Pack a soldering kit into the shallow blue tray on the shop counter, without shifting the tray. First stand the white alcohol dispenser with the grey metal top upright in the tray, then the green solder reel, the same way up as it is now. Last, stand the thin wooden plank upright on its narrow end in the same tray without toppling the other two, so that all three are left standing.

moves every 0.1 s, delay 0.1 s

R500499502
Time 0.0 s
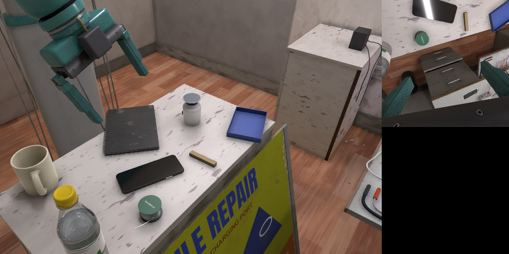C538 R474569361540591505555471579110e403530382

R506501504500501500500
R515505508500503500500
R523509512502508500500
R527510514504512499500
R527511515506515499500
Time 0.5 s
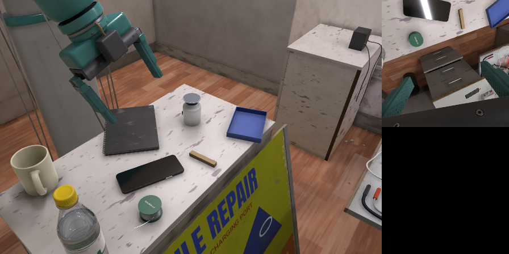C538 R482572365541591504562469572110e408530385

R525510514506517498497e517512510
R522509513507518498500e518519512
R520509514507518498496e519521512
R519509514507518499500e520520514
R519508514507518499495e520519516
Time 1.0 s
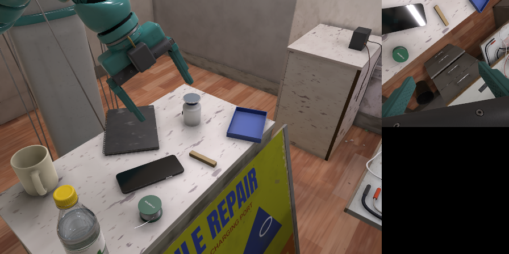C538 R493578371544590502580459544103e418538392

R518508515507517498500e520521518
R517509516507517498496e519521520
R516509516508517498500e519521521
R515508516507517499495e521519524
R515509518507517499500e524520528
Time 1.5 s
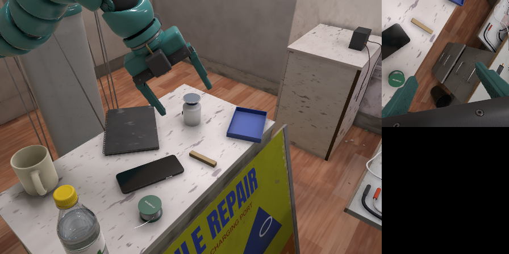C538 R502583379547588501588453511089e428549403

R515508518507517498496e526522531
R512510519508517498500e526524532
R510510519508518498496e523521531
R510509520508518498500e518517530
R509509522508517498500e515514528
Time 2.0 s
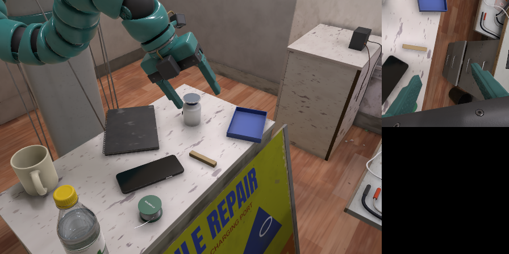C538 R508588388550586498584451476081e440560419

R507509522508516498500e514516528
R505509522508516498500
R503508522508517498500
R502508523508517498500
R500507523508517498500
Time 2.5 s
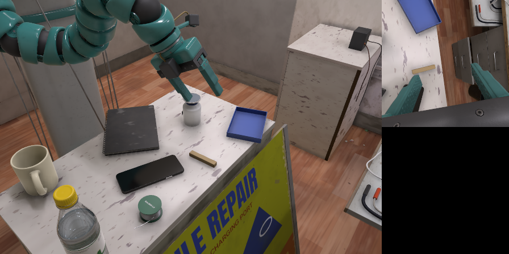C538 R510592399553585496569454445081e445567436

R499507523508517498500
R497507522509517498500
R496507523509516498500
R494506523509516497500
R494506522509516497500
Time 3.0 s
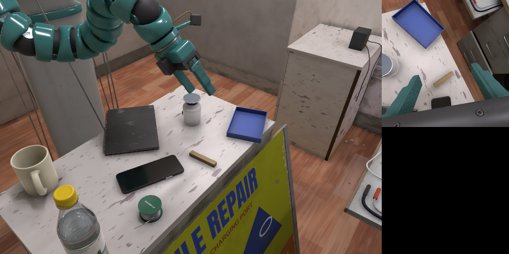C538 R508596410555583493547463420081e445570453

R493507522509516497500
R493507522509517497500
R494506522509517497500
R495506522509516497500
R494507521509516497500
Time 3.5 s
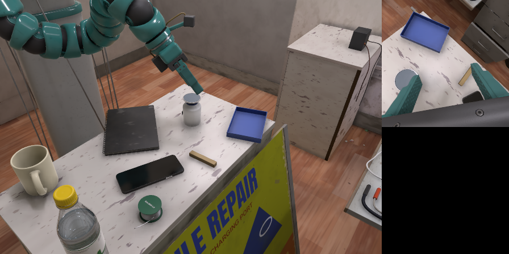C538 R504600421558581491518476405081e443573469

R493508522509516497500e494510526
R493509524509516497500
R493509524509516496500
R494512525509515496500
R494514525508513497500
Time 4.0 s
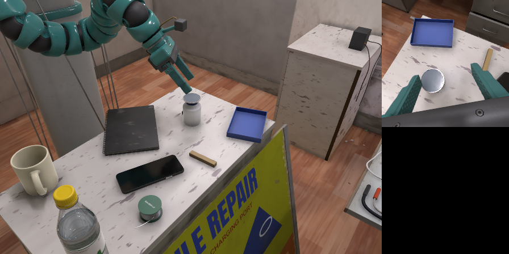C538 R501605433560579487489493401081e437577484

R495517521506510498500e488516519
R498519513504507498500e490520510
R500514507502504499500
hold
R500501502500500500500
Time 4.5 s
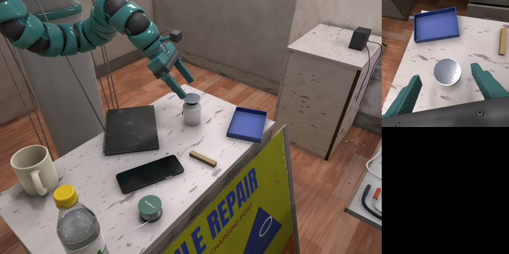C538 R500613439560579486477500403081e433583490

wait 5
R499499501
hold
hold
R500501501
R502508501
R504516501e497514496
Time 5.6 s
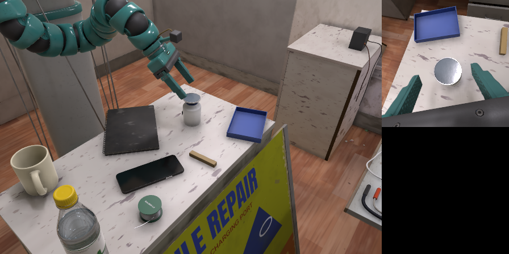C538 R500613439560579486477500403081e432584490

R505524499e495523492
R507528498
R507528499
R506525500
R504520499e496516494
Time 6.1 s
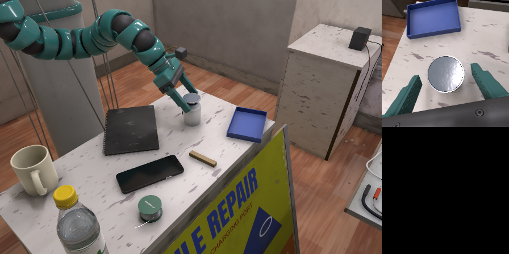C538 R503627439560579486477500403081e430594487

R504516499e497518492
R503512500e497514494
R502508500
R501503501
hold
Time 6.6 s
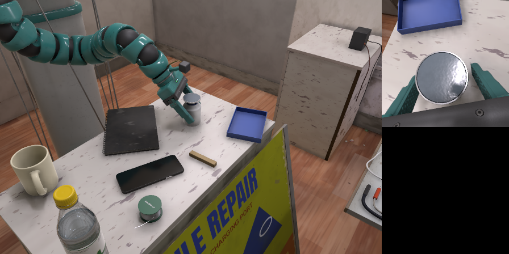C538 R505634438560579486477500403081e429600484

hold
R499499501500500500469
hold
hold
R500500501
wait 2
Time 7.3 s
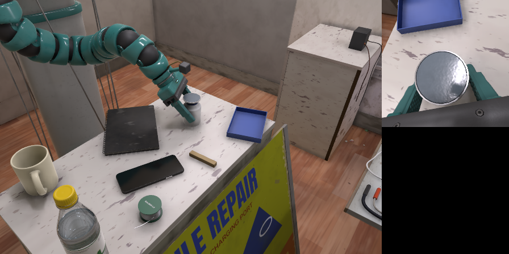C538 R505634438560579486477500403054e429600484

hold
hold
R501492501500500500494
R504485500
R513481496
R524480492
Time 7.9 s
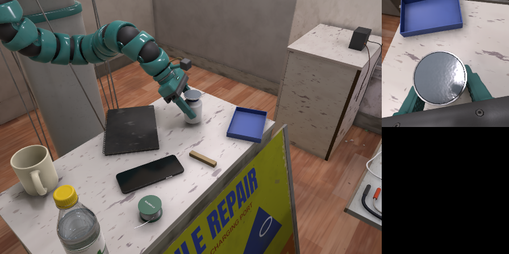C538 R507630437560579486477500403054e432597483

R535483487500501500500
R543488484
R547491482500501499500
R547494483
R544496484500501498500
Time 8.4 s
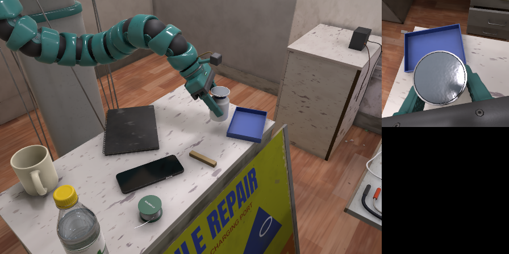C538 R529624430559580485476500403054e446590466

R541498484
R534502487
R528504489
R519507493
R510510496500501500500
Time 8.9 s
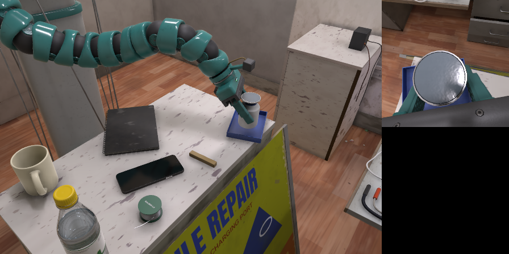C538 R547626423559579484475499403054e455583447

R504507499
hold
hold
hold
R499503501
R499507501
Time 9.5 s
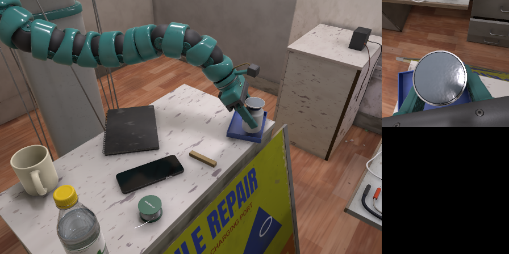C538 R548628422559579484474500403054e456584446

R499509501
R499508501501499500500
R499506501
R499504500
R500503500
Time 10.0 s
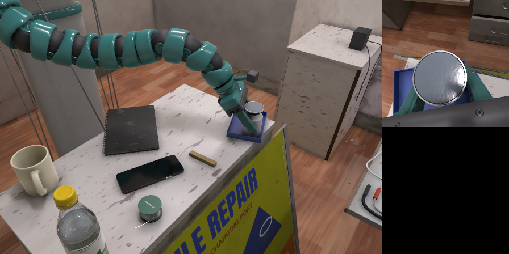C538 R548633423559579485475501403054e456586445

R500502500
hold
R499500501
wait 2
R499501501500500500511
hold
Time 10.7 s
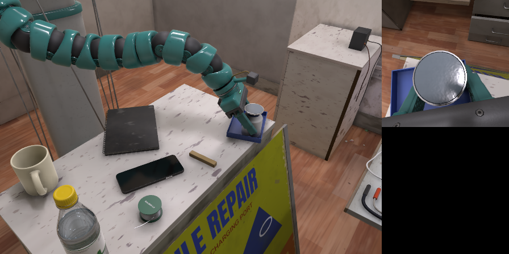C538 R548633422560579485475500403054e455586445

hold
R500499501
hold
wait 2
R494490503
R488479504
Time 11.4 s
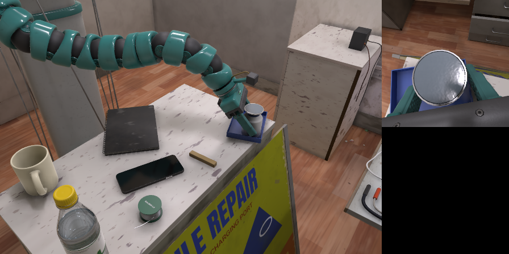C538 R548633423559579485475500403065e455586446

R479467503500501500500
R473461500500502500503
R463465492500502500500
R458473484500503500507
R456488472499503501500
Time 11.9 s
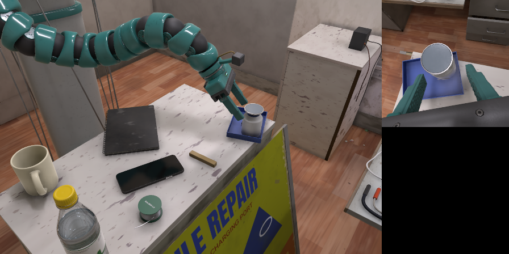C538 R534617421560578484473501404065e448585457

R458500466499503501506
R460510461500503501500
R462515459500503501500
R463513457500504501500
R464511459500503501500e484508479
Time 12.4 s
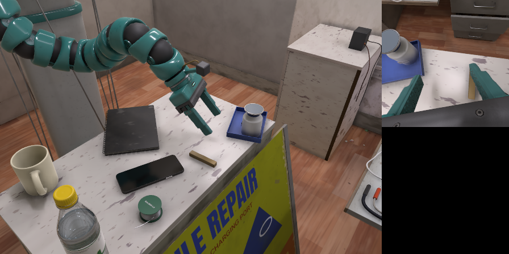C538 R513620401559579481468501405076e440591450

R463509459499503500500
R462505457499503500500
R463500457500503500500
R463497457500503500500
R463495457500503501500
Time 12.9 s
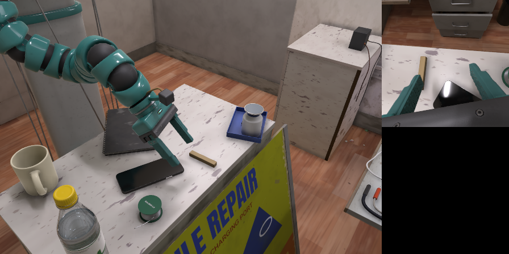C538 R494623379558578477463501407076e432595436

R465495458500503501500
R469498460500503500500
R474503465
R485509475500501500500
R496513485
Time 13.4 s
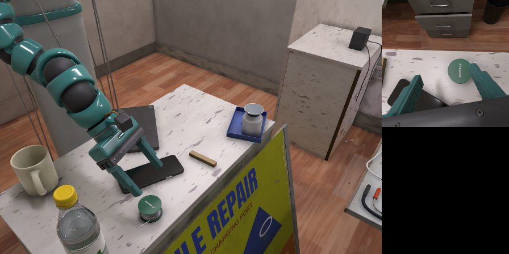C538 R478623357556579475459501409076e423595419

R501509494
hold
R500500502
hold
hold
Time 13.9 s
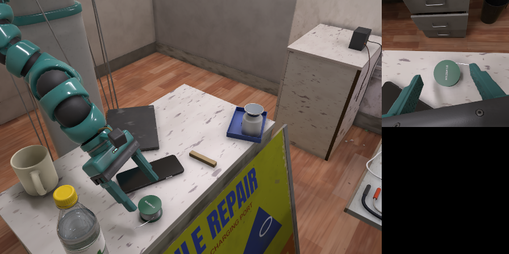C538 R478626355556579475458501409076e422596418

hold
hold
R501499502
hold
R501499502
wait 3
R503506500
R506512499
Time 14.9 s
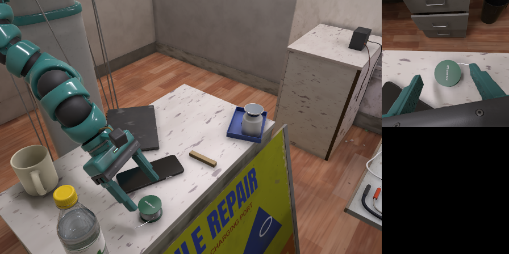C538 R478626355556579475458501409076e422597418

R506515498
R505512497
R504509498
R504506500499500500500
R502503501
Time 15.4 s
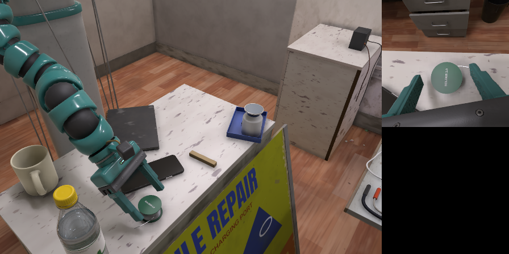C538 R481633353556579475458501409076e422599417

hold
hold
hold
R500499501500500500470
hold
hold
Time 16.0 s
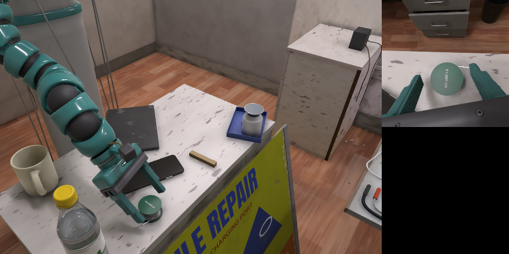C538 R481634353556579474458500409066e422600417

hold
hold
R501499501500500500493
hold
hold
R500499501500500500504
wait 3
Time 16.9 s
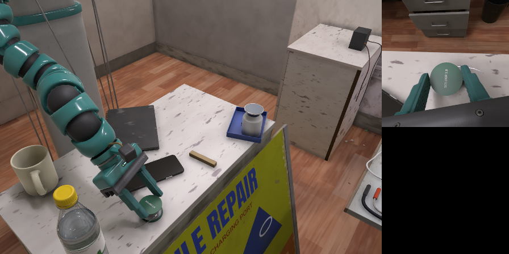C538 R481634353556579475458500409051e422599417

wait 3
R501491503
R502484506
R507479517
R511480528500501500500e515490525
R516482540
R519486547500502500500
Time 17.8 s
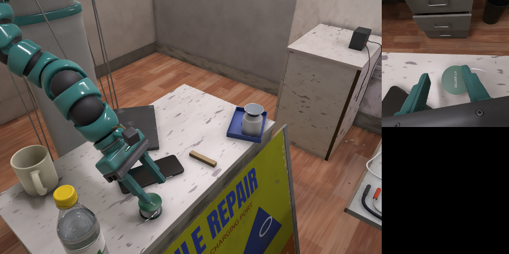C538 R484626361556578474458500409051e428595427

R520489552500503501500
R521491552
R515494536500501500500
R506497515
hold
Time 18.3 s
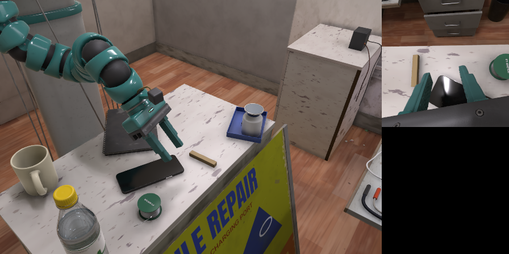C538 R493621383555579472455500411045e434594445

hold
R495499494
R489498487499501500500
R482498478499503499500
R477499472499505498530
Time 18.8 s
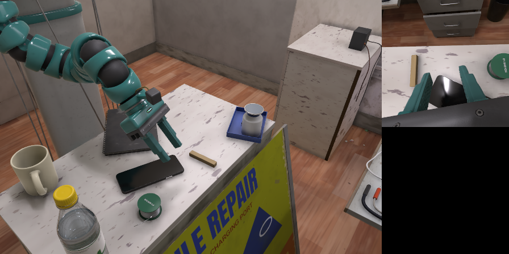C538 R490621379555578471454500411045e432595441

R475501466498506497500
R475503464498506497532
R478505467498505498500
R484508472498505499500
R493511481499504499500
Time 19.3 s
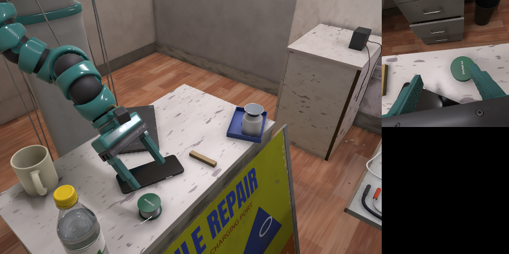C538 R478623361555575464446500416077e425598431

R499511489
R501507495
hold
hold
hold
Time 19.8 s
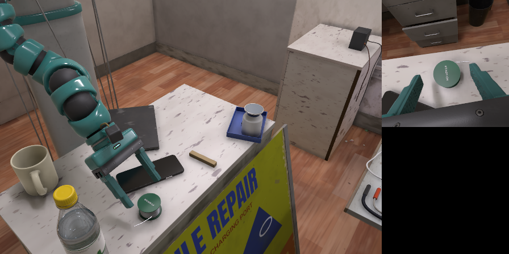C538 R477627356555575462443500418077e424600428

R503506500
R506512498
R507514497
R506512497
R504509498
R503506499
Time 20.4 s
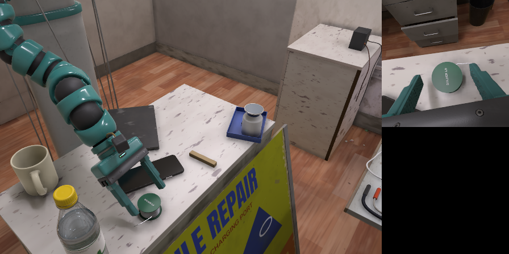C538 R480633355555575462443500418077e423603427

R502503501
hold
R500499501
hold
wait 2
R500499502499500500468
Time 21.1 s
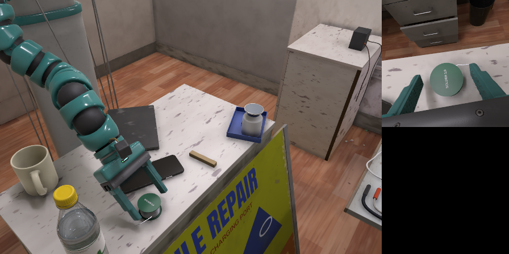C538 R481635354555575462443500418077e423603427

hold
hold
hold
hold
R500499501
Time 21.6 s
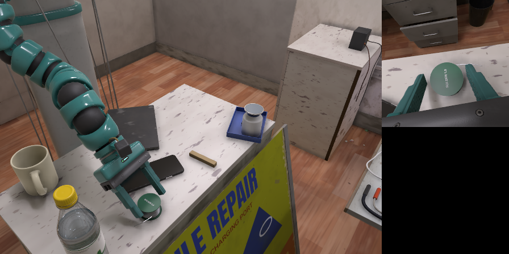C538 R481635354555574462443499418051e423603427

hold
hold
hold
R500499501500500500490
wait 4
R501492503
R502484507
R507479517
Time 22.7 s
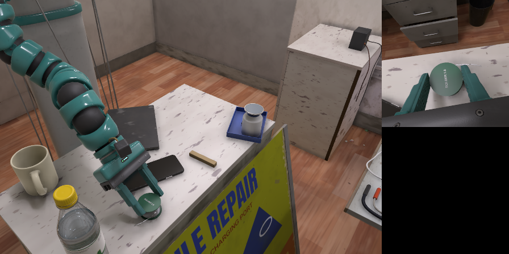C538 R481633355555574462443500418050e424602428

R512479528e514489524
R517482539e516490536
R520486547499501500500
R523489552500503500500
R523490553500505500500
